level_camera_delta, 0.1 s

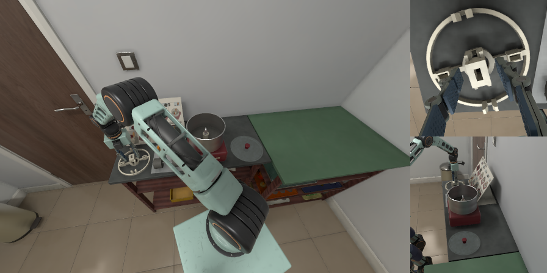R -419 652 434, 1 100 1, 93 -1 36, 54. Base. Camera 713, 0 75 67, 100 0 0

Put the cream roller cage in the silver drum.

R500507499500500500500 B500500500
